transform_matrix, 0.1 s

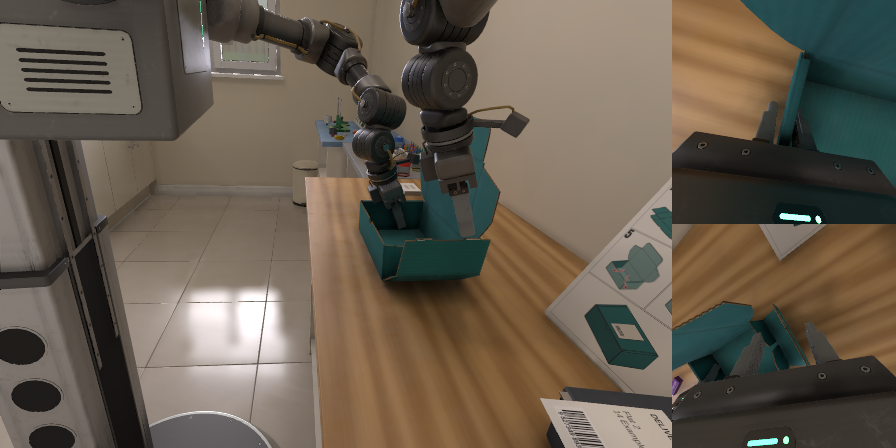R 518 -96 165, 37 2 -93, -37 -91 -17, 58. L 546 226 25, 42 7 -90, -5 -99 -10, 20. Base. Camera 211 -578 366, 20 90 -39, 98 -19 5
right matrix: 0.851 -0.370 0.373 0.518 -0.406 -0.914 0.019 -0.096 0.334 -0.168 -0.928 0.165; gripper: 0.058
left matrix: 0.906 -0.046 0.420 0.546 -0.083 -0.994 0.070 0.226 0.414 -0.099 -0.905 0.025; gripper: 0.020
base: 0.000 0.000 0.000

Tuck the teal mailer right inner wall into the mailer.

right matrix: 0.897 -0.091 0.432 0.523 -0.142 -0.986 0.088 -0.114 0.418 -0.140 -0.897 0.164
left matrix: 0.895 -0.025 0.445 0.547 -0.071 -0.994 0.086 0.227 0.440 -0.108 -0.891 0.018; gripper: 0.019
